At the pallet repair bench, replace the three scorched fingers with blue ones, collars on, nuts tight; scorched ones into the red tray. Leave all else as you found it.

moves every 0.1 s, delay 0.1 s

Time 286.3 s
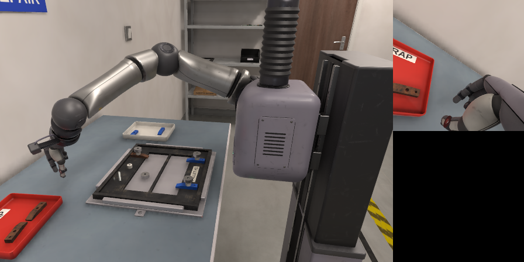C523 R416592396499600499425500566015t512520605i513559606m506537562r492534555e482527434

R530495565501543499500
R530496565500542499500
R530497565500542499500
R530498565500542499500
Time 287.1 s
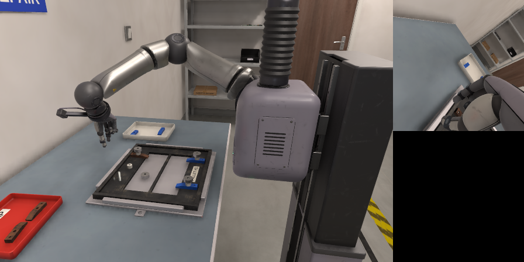C523 R434590438500600499508501600015t512520605i513559606m506537562r492534555e489522454

R530501564500542499500
R529502564500542499500e518503529
R529502563501542499500e518501525
R529503563501542500500e519502525
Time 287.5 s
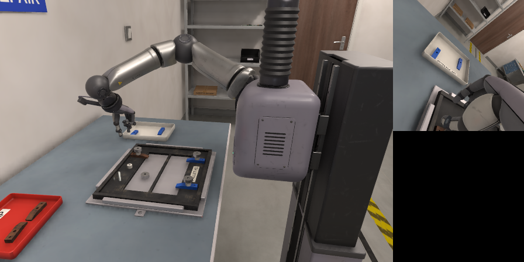C523 R443591458500600499552501585015t512520605i513559606m506537562r492534555e495523465

R529504563501542500500
R530509563500541500500
R530516564500541499500
R530522564500541499500
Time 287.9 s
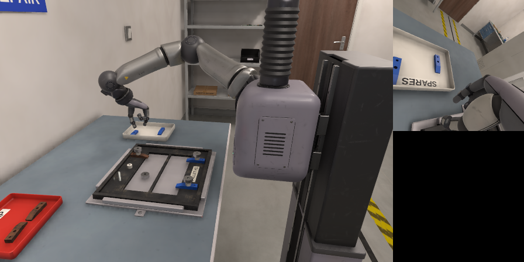C523 R451593479500600499585501553015t512520605i513559606m506537562r492534555e501524474

R529525563501541500500
R529524561501540500500
R527521558501538500500
R523516547501531500500
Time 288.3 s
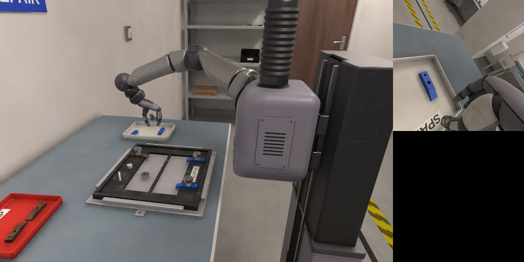C523 R460601499500600499599500511015t512520605i513559606m506537562r492534555e505532481

R517511535501523500500
R510506520501514500500
hold
R502500502
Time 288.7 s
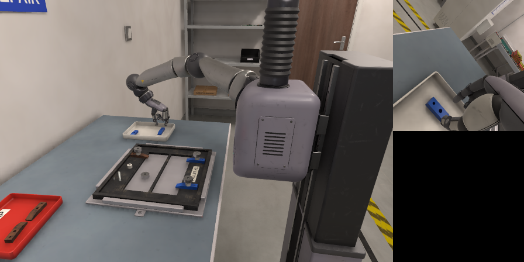C523 R465605511500600500599500485015t512520605i513559606m506537562r492534555e506539484

hold
hold
R500505499
R499510500500499500500
R499515500
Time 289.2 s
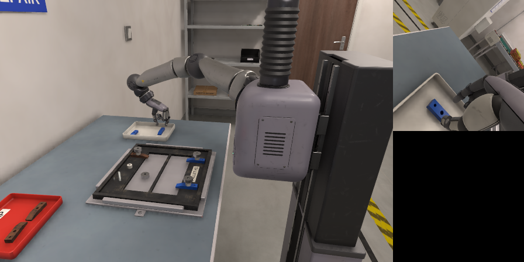C523 R465605511500600500599500484015t512520605i513559606m506537562r492534555e506539484

R499516499
R500514499
R501510499
R501506499
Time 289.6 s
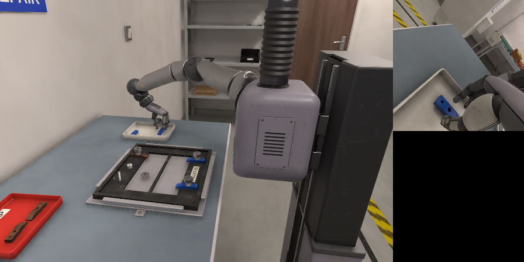C523 R465610511500600500599500485015t512520605i513559606m506537562r492534555e504542483

hold
hold
hold
hold
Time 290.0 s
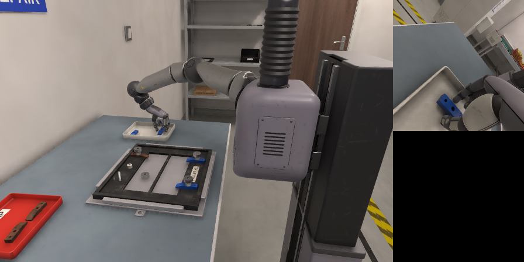C523 R465612511500600500599500485015t512520605i513559606m506537562r492534555e504543483

Rt500505500i500494500
hold
Rt500505500i500494500
Rt500504500i500493500
Rt500504500i500493500
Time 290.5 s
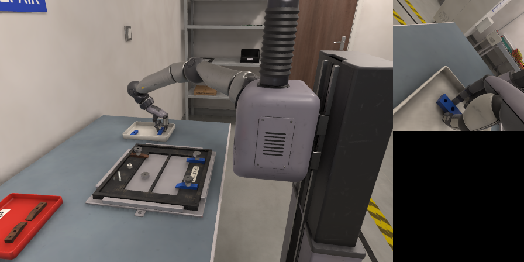C523 R465612511500600500599500485008t513525605i513554606m506537562r492534555e504543483

Rt500501500i500495500
Rt500505498i501494497
Rt501510497i502490496m500500497r500500498
R500498499i501492497
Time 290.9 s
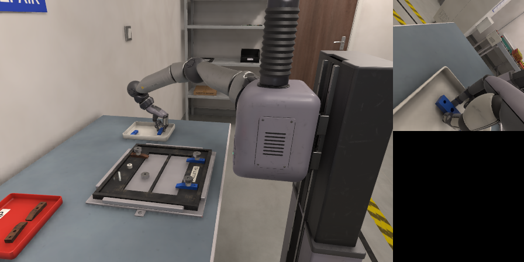C523 R465612511500600500599500485006t512525605i513550606m506537562r492534555e504543483

R501496499t501511497i501491497r500500497
R501492499m500500497
R501489499t501510497r500500498
R501485499
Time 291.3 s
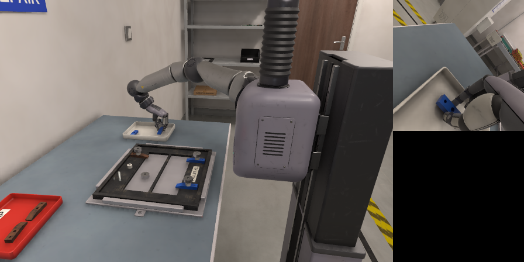C523 R465611511500600500599500485005t513526604i513550606m506537558r492534552e504543483

R501481499m500500497r500500498
R500476495500498500500
R498473487500495500500t501509498r500500498
R495469473500489500500m500500498r500500498
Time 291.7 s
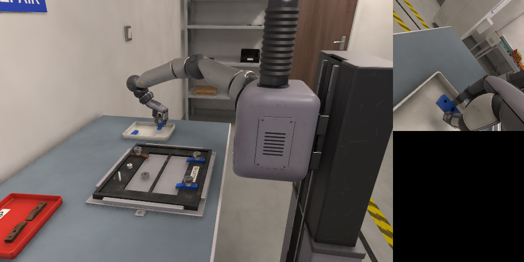C523 R465605511500600500599500486005t513526604i513550606m506537555r492534550e505540484

R492465457500481500500e509467496
R490466443500474500500e506461490
R489470433500470500500m500501499r500501499e501462485
R488478429500468500500
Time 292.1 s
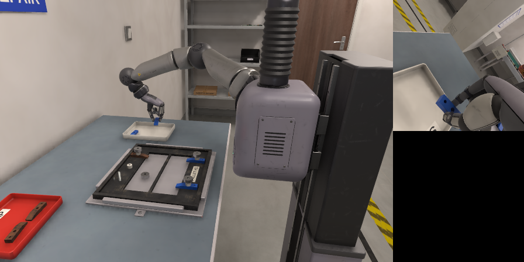C523 R462595498500600500600500507005t513526605i513550606m506537553r492534548e508531483

R488485427500467500500
R487490426499467500500
R487494426499467500500r500501499
R487496426499467500500
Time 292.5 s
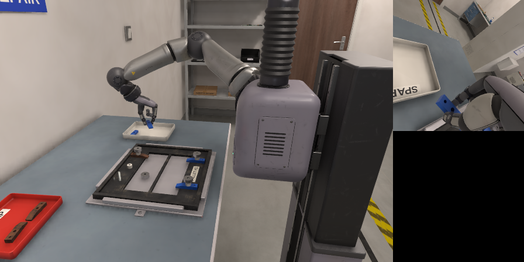C523 R458590475500600500591500542005t513526605i513550606m506538553r492535548e506521477

R487499426500467500500
R487501426500467500500
R487503426500467500500
R487505426500467500500
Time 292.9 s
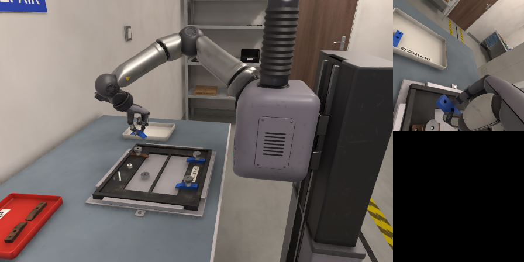C523 R454590452500600500570500571005t513526605i513550606m506538553r492536547e499517466

R487508426499467500500
R488510427499468500500
R488513429499468500500
R490513438500472500500
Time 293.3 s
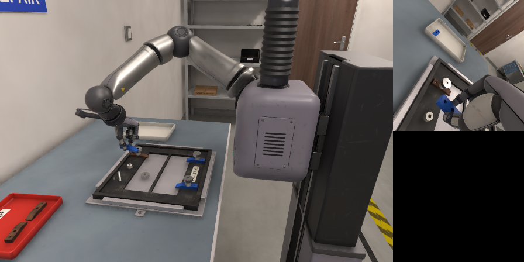C523 R450593428500600500540500592005t513526605i513550606m506538553r492536547e492517453

R492511451500478500500
R495508467500486500500
hold
hold
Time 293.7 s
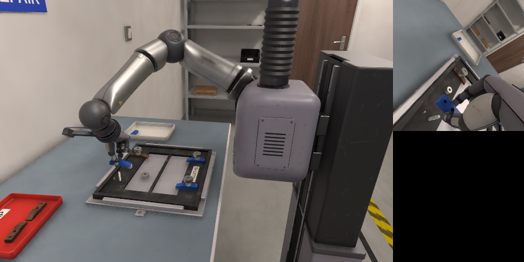C523 R448596413500600500518500598005t513526605i513550606m506538553r492536547e487519441

hold
hold
R501502499
R501505500
R501508500
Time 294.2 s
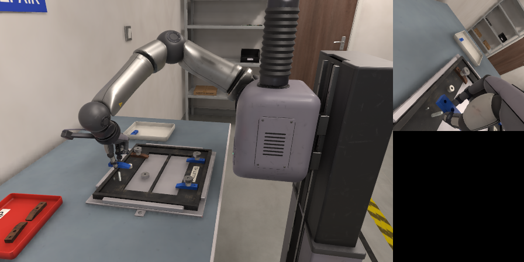C523 R447597412500600500516500599005t513526605i513550606m506538553r492536547e486519440

R501509500
R501509500
R501508500
R501506500
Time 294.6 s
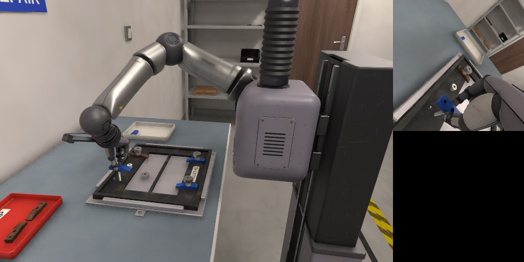C523 R447599412500600500516500599005t513526605i513550606m506538553r492536547e486521440

R501505499
hold
R500503499
hold
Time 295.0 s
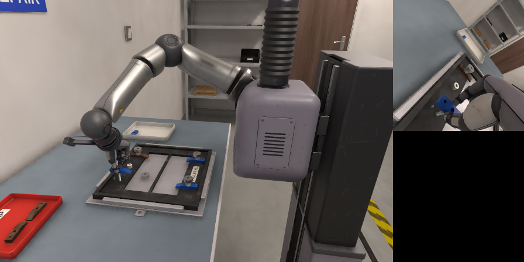C523 R448601413500600500516500599005t513526605i513550606m506538553r492536547e485522439

hold
hold
hold
R501501499
R501503499
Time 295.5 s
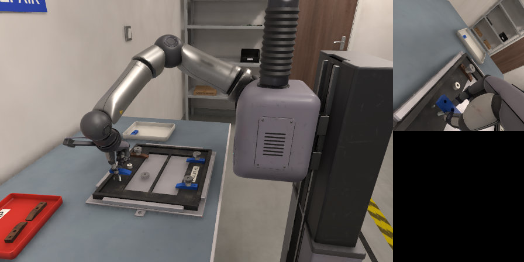C523 R447602413500600500516500599005t513526605i513550606m506538553r492536547e485522439

R501505499
R501506500
R501506500
R501507500
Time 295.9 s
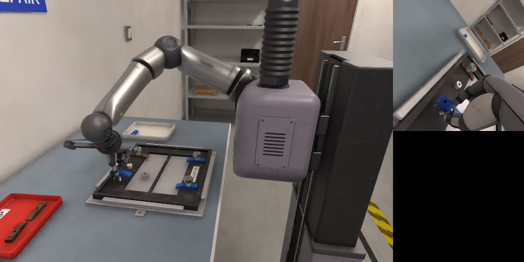C523 R448604413500600500517500599005t513526605i513550606m506538553r492536547e484523439

R501507500
R500507499
R500507499
R500507499
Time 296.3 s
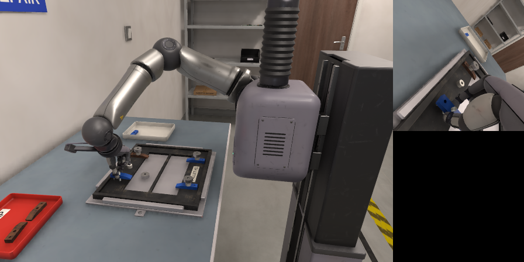C523 R448606413500600500516500599005t513526605i513550606m506538553r492536547e484524439

R501507500
R501507500
R501505500
R501503499
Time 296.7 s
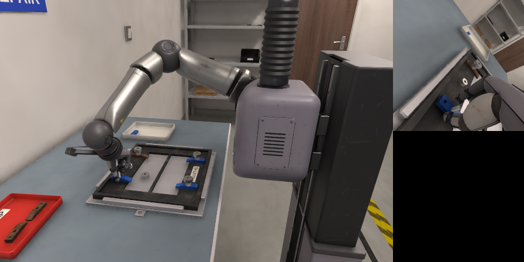C523 R448609413500600500516500599005t513526605i513550606m506538553r492536547e483525438

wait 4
Rt501505499i501496499
R500499500t500499500i500499500
Rt500499500i500502500
R500498500t500497500i500503500
R501496500t500497500i499504500
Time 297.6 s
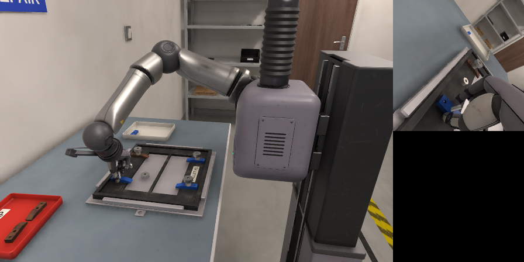C523 R448609413500600500516500599007t513524605i513551606m506538553r492536547e483526438

R501492499t500494500i499507500m500500502r500499502
R501488499t500497500m500499505r500499504
R501483499m500499503r500498505
R500477500m500499505r500499505
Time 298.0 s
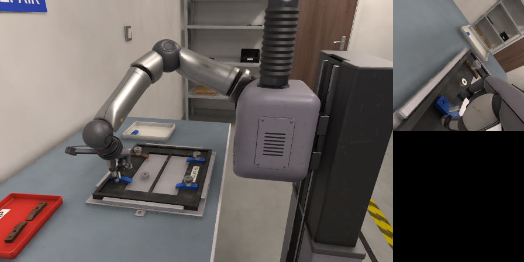C523 R448607413500600500516500599015t513520605i512557606m506538555r492535549e484525439

R501474503500498500500m499501503r500499505
R503482517500490500500m499501503r500500503
R506493534500481500500m500500502
R508502549500473500500m500500502r500500501
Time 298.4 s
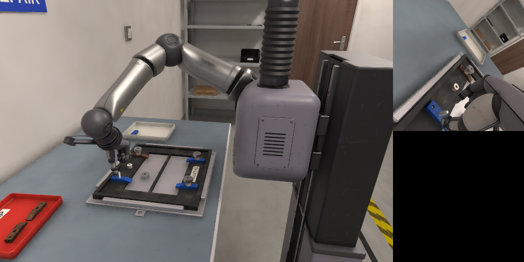C523 R448600414500600500514500599016t513520605i512559606m505537559r492533555e486521441

R509506553500471500500
R508505539500478500500m500500502
R505503521500487500500
hold
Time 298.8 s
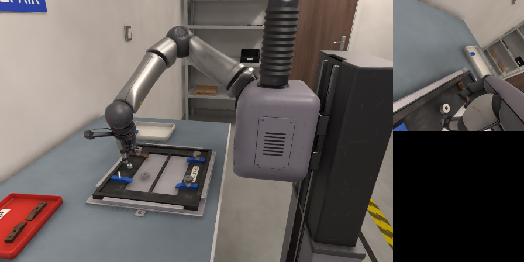C523 R450601429500600500486500599016t513520605i512559606m505537561r492533556e492517455

hold
hold
hold
R501505500
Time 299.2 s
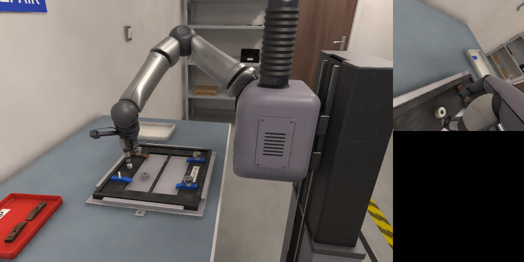C523 R450602431500600500481500598016t513520605i512559606m505537562r492533556e494516457

R500510499
R500515499
R500516499
R500515499
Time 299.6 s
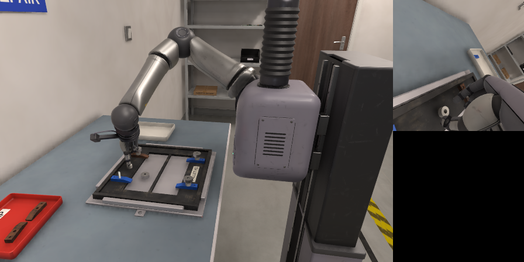C523 R450605431500600500481500598016t513520605i512559606m505537562r492533556e493517456

R500511499
hold
R501503499
hold
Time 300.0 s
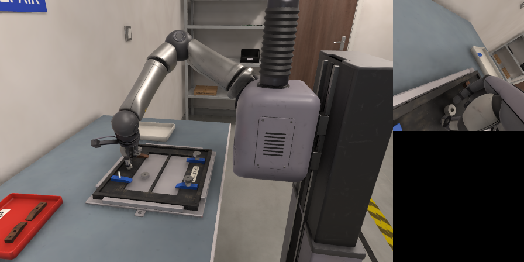C523 R450609431500600500481500598016t513520605i512559606m505537562r492533556e491520455

hold
hold
Rt500506500i501493500
hold
Rt500506500i501492500
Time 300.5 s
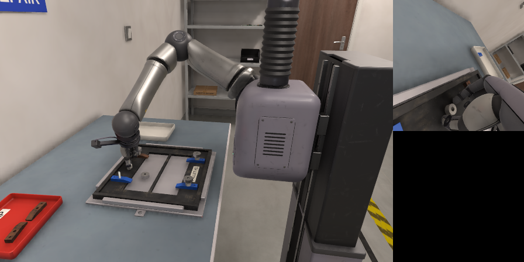C523 R450609431500600500481500598011t513522605i513556606m505537562r492533556e491520455

Rt500506500i501492500
Rt500506500i501493500
Rt500503499i500495498
Rt501507497i501491496m500500498r500501498
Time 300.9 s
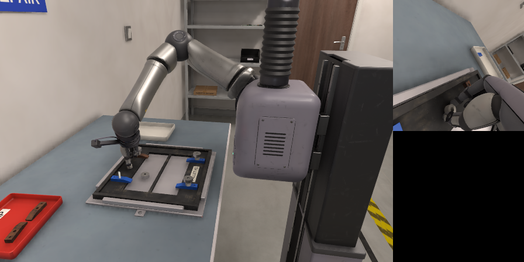C523 R450609431500600500481500598005t512526606i513551607m505537562r492533556e491520455

Rt501510496i501490496m500500497r500500497
R500499500i501492497
R500497500t501511497i501491497m500500497r500500498
R500494500r500500498
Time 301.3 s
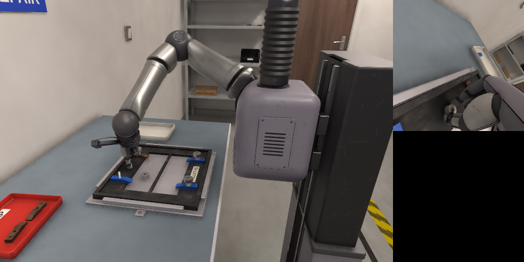C523 R450609431500600500481500598004t512526604i513549606m505537560r492534553e491520455

R501489499
R501484499m500500497r500500498
R501479499
R500475496500498500500r500500498
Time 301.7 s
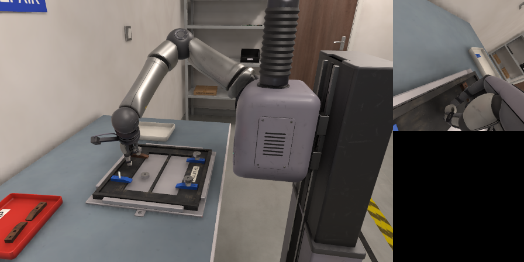C523 R450606431500600500481500598004t512527604i513549606m505537557r492534551e492518456

R498473481500488500500m500500498r500500498
R495474463500476500500
R493482449500467500500
R493491445500464500500t502510497m500501498r500501499
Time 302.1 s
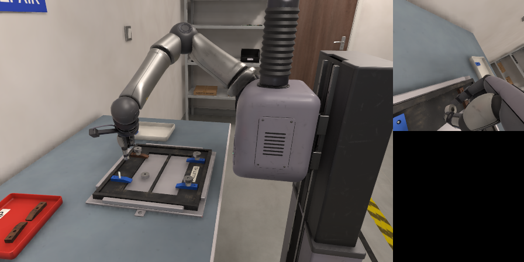C523 R449598425500600500467501594004t512527604i513549606m506537554r492534548e494514455

R495498459500473500500
R497500476
hold
R500499497500498500500r499501499
